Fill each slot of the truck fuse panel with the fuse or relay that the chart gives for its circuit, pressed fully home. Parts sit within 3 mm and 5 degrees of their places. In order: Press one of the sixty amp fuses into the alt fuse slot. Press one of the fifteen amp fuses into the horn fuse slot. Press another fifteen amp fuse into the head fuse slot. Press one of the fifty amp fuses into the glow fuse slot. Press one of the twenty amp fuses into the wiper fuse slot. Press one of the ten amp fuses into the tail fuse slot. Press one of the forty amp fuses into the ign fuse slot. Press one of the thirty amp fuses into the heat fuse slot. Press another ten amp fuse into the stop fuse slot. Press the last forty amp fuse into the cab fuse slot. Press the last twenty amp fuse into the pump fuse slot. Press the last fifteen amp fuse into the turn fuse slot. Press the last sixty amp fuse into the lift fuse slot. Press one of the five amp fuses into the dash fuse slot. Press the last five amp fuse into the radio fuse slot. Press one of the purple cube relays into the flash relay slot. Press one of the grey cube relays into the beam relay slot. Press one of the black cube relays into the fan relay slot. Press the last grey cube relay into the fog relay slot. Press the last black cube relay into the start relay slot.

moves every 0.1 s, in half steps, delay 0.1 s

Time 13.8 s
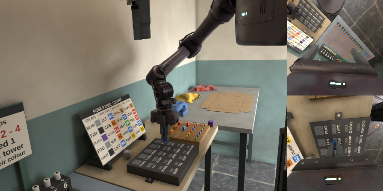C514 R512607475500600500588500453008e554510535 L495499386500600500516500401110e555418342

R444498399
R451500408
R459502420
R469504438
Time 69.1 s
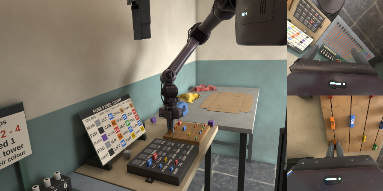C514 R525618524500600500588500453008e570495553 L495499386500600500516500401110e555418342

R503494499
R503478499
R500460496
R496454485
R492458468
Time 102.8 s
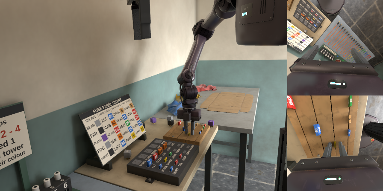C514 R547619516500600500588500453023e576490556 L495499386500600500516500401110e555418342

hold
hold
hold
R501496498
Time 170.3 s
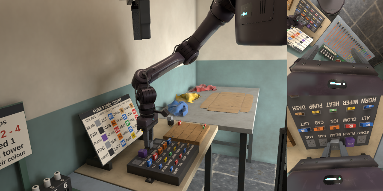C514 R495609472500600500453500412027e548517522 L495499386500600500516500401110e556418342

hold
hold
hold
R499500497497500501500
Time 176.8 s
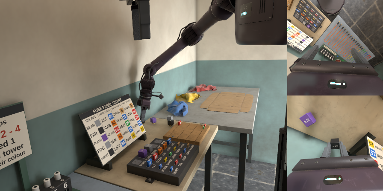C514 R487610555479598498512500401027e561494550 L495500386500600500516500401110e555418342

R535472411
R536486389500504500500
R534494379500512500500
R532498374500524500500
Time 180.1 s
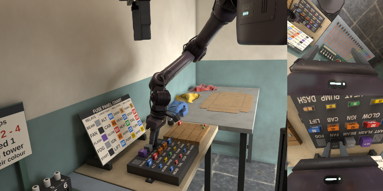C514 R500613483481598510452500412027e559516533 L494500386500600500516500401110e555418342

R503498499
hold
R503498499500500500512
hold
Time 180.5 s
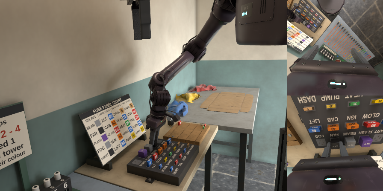C514 R500613483482598510453500412027e559515533 L495499386500600500516500401110e555418342

hold
hold
R503494499500500500503
R503476499
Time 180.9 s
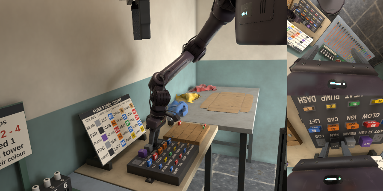C514 R500613483482598510453500412039e559515533 L495499386500600500516500401110e555417342

R504458502
R507458514e499482517
R512468532
R519482561499498497500
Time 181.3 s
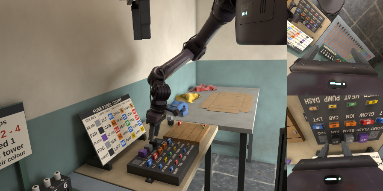C514 R501606485482598510453500412042e560513536 L495499386500600500516500401110e555417342

R529496587496496494500
R537500608496496494500
R539500618496498494500
R541498619496496494500
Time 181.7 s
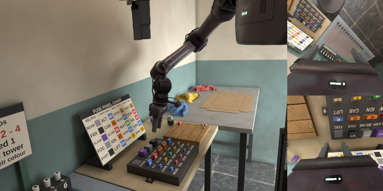C514 R506604503485599508454500411042e566502547 L495500386500600500516500401110e555417342

R539498618496496494500
R539498618496496494500
R539498618499496493500
R539498618499496493500
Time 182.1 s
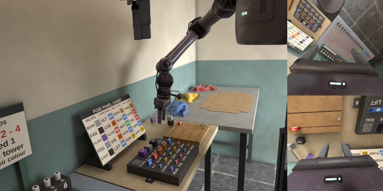C514 R514604530489599504457499410042e571486556 L495499386500600500516500401110e555417342

R541500619496498494500
R542504617496498494500
R539512614499496493500
R533520602498496495500
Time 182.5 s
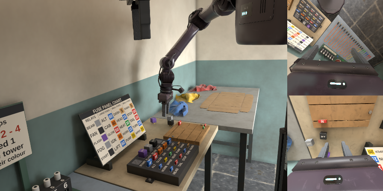C514 R522604556494600502459500409042e573476559 L495500386500600500516500401110e555417342

R532526586498498495500
R526530569500498496500
R520528553
R513522534501500498500
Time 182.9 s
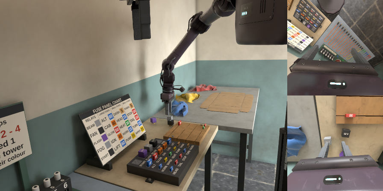C514 R528610577499600500461500408042e573482558 L495499386500600500516500401110e555418342

R509514519
R506506507500500500500
hold
hold
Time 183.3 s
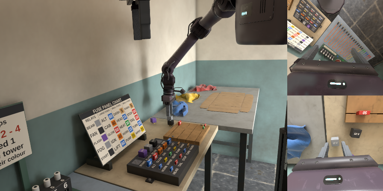C514 R530614582500600500462500408042e573487556 L495500386500600500516500401110e555418342

hold
hold
R503508499
R503520499
R503520497
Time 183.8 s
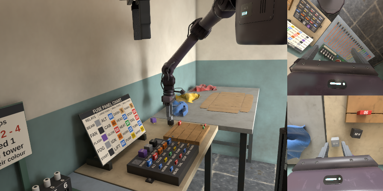C514 R530616582500600500461500408042e573488556 L495499386500600500516500401110e555418342

R502514496500500500460
R503506499501500498460
R503500497500500500460
hold
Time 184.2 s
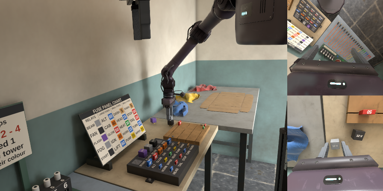C514 R530619582500600500461500408042e571493554 L495500386500600500516500401110e555418342

hold
R501496498502500501465
hold
hold
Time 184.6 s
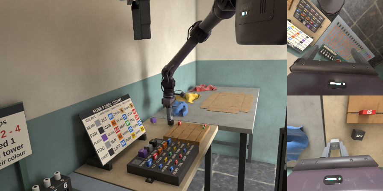C514 R530619582500600500461500408027e572492554 L495499386500600500516500401110e555418342

R503494499
R503474499
R503452497500498500500
R503446488500490500500
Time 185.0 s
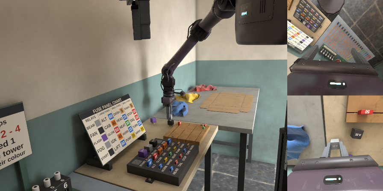C514 R530615582500600501462500408027e572490555 L494500386500600500516500401110e555418342

R496450474500478500500
R490462454500456500500
R486476437500438500500
R482488422498426499500
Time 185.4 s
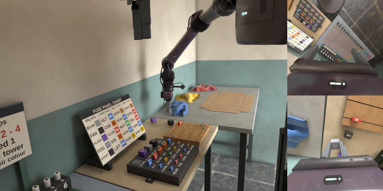C514 R528606575500600501486501401027e573478559 L495499386500600500516500401110e555418342

R478494416500418500500
R479498414500416500500
R479498414500416500500
R479498414500416500500
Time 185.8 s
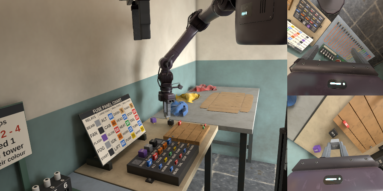C514 R523606557500600500546500411027e572478559 L495500386500600500516500401110e555418342

R477498413500416500500e483526490
R478498416500416500500e479528488
R477498413500416500500
R479498414500416500500
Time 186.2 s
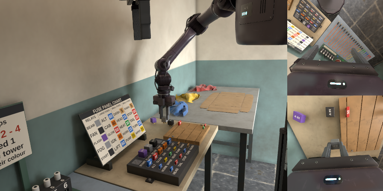C514 R518606538500600500590500457027e569482557 L495500386500600500516500401110e555418342

R479498414500416500500
R479500414500416500500
R478498416502416501500
R480498417502416501500
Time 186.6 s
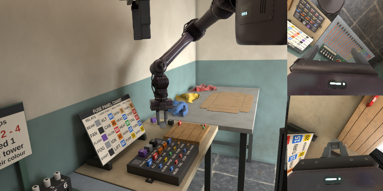C514 R513606519500600500598500520027e564490553 L495500386500600500516500401110e555418342

R479498419500418500500
R482500426500428500500
R485502436500438500500
R488504449500450500500
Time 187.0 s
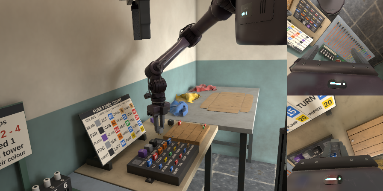C514 R509606502500600500570500571027e557497546 L495500386500600500516500401110e555418342

R491506461500462500500
R494508473499474502500
R498508484499484502500
R501506492
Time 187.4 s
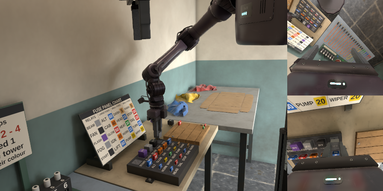C514 R506608495500600500549500587027e553501542 L495500386500600500516500401110e555418342

R502502496500498500500
R503500499
hold
hold
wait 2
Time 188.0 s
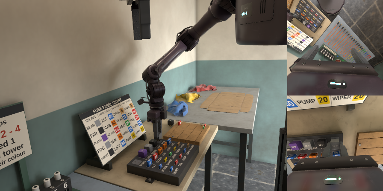C514 R506609494500600500547500588027e553502541 L495500386500600500516500401110e555418342

hold
R503502499
R505506498
R505512498
R503516499
R507522499
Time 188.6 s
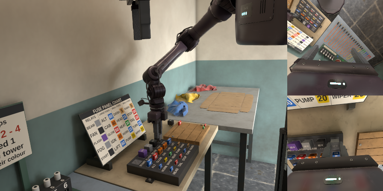C514 R507610494499600500547500588027e553503540 L495500386500600500516500401110e555418342

R509530500
R507534499
R504534500
hold
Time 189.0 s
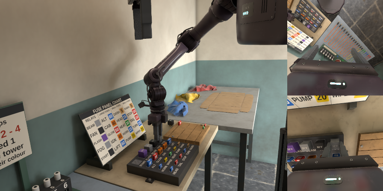C514 R507613494499600501548500588027e552504539 L495499385500600500516500401110e555418342

R504528500
R504514500
R504502500
R503498499
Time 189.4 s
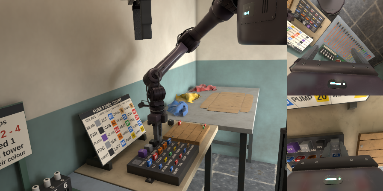C514 R507613494500600500547500588027e552504539 L495500385500600500516500401110e555418342

hold
R503498499
hold
R503498499500500500512
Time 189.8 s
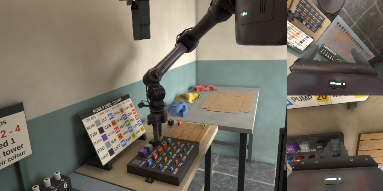C514 R507613494500600500547500588027e552504539 L495500386500600500516500401110e555418342

hold
hold
hold
R503496499500500500503
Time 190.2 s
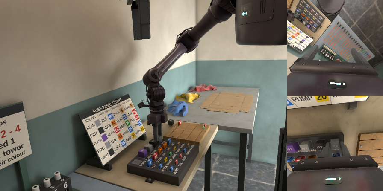C514 R507613494500600500547500588039e552504539 L495499386500600500516500401110e555418342

R503480499
R502464501
R506466511
R513476530502502501500
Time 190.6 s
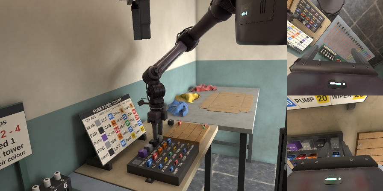C514 R507609494500600500547500588042e553502541 L495499386500600500516500401110e555418342

R525486557500504500500
R533494583500504500500
R538498602500506500500
R541500610500506500500
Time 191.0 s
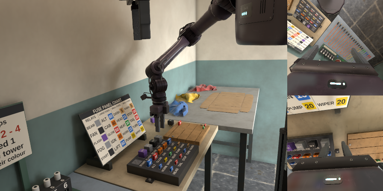C514 R511606507500600500549500587042e558495548 L495500386500600500516500401110e555418342

R541500615500506500500
R542500613500506500500
R543502611
R540508607500504500500
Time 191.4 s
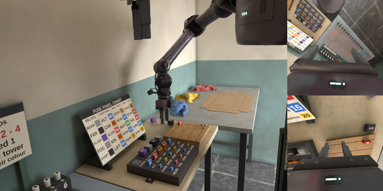C514 R519606532500600500553500585042e566483556 L495499386500600500516500401110e555418342

R536514597500506500500
R532520585
R527524567502504501500
R519522550
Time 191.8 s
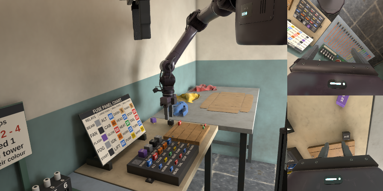C514 R527609554500600500556500583042e570478558 L495499386500600500516500401110e555418342

R515518531500502500500
R509512519
R507504510
hold
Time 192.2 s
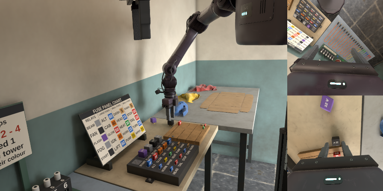C514 R529614562500600500557500582042e570480558 L495500386500600500516500401110e555418342

hold
hold
R502510496
R502522496
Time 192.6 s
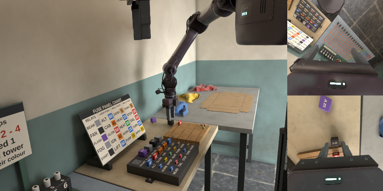C514 R530614563500600500557500582042e570480558 L495500386500600500516500401110e555418342

R501522498
R502514501500500500460
R503506499499500502460
R503500497501500503460
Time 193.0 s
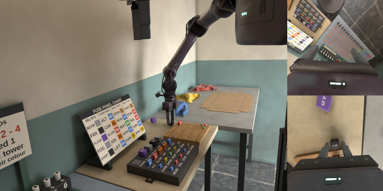C514 R529619563500600500557500582042e569485556 L495500386500600500516500401110e555418342

R503498499
hold
R501498498500500500465
hold
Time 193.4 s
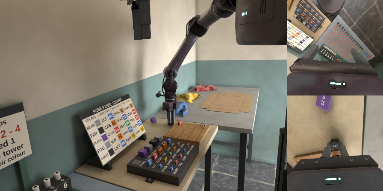C514 R530619563499600500557500582027e569485556 L495499386500600500516500401110e555418342

hold
R501492498
R501462498
R502432496500502500500
R499424487500510500500
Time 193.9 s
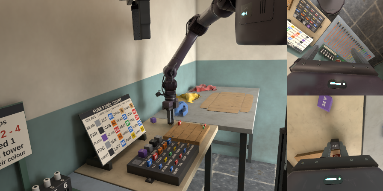C514 R529616563499600500557500582027e570482557 L494500386500600500516500401110e555418342

R492430468500522500500
R478446442500542500500
R468466420498562499500
R460484403498574499500
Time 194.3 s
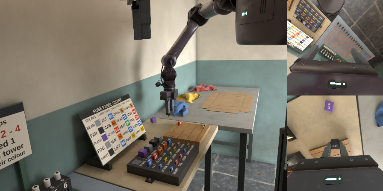C514 R527601556499600501572500570027e572471560 L495499386500600500516500401110e555418342

R455496395500580500500
R455498390500584500500e469556482
R457498389500586500500
R457498391500584500500
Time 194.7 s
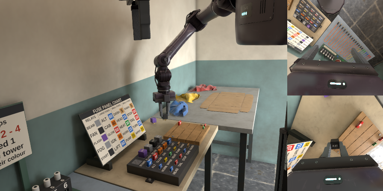C514 R517599533500600500598500517027e568479557 L494500386500600500516500401110e555418342

R457500391500584500500
R457498391500586500500
R457498391500586500500
R457498391500584500500
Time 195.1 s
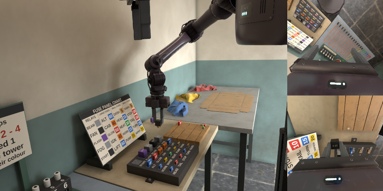C514 R507599509500600500589500455027e559494549 L495500386500600500516500401110e555418342

R454498392500584500500
R455498390500586500500
R457498391500584500500
R456498393499584502500
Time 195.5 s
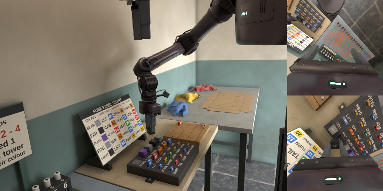C514 R497599485500600500544500410027e549508533 L495500386500600500516500401110e555418342

R459498396501580503500
R465498408502572501500
R470498421500564500500
R476506437499552502500
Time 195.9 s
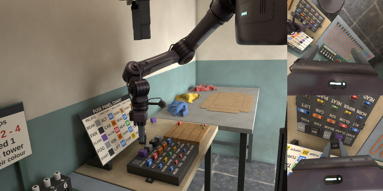C514 R488600462500600501485501401027e541516513 L495500386500600500516500401110e555417342

R483518451499538502500
R488528468499526502500e485498460
R493532482499516502500
R499530493
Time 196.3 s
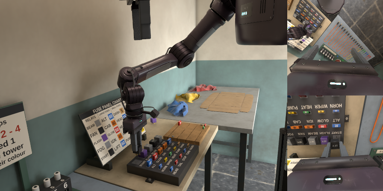C514 R483603451500600501455501410027e537517501 L495499385500600500516500401110e555417342

R501522498
R502510501500500500500
hold
hold
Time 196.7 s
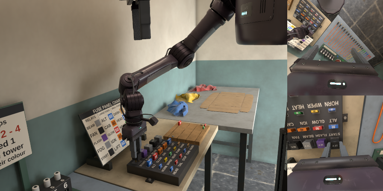C514 R483609450500600500453500412027e537518499 L495500386500600500516500401110e555417342

hold
hold
hold
R501498503
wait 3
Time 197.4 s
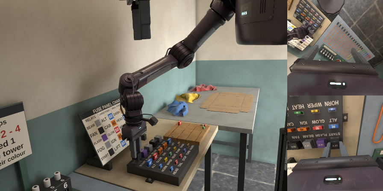C514 R482609450500600500453500412027e537518499 L495500386500600500516500401110e555417342

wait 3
R504502502
R504506502
R502510501
R502514501
R505522502
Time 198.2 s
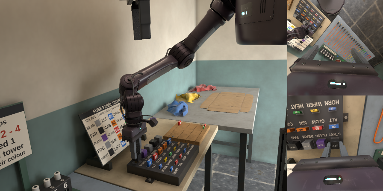C514 R482610450500600500453500412027e537518498 L495500386500600500516500401110e555417342

R507530503
R507532503
R504536502
R504532502
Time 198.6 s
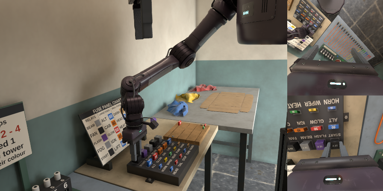C514 R482612450499600500453500412027e537518497 L496499386500600500515500401110e555417342

R504528502500502500500
R504514502
R504500502
R504498502
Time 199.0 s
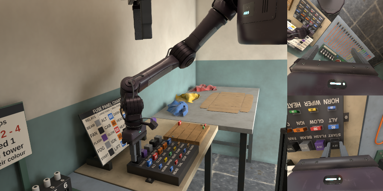C514 R482613450500600500453500412027e537518497 L495500386500600500516500401110e555418342

hold
hold
hold
R502498501500500500512
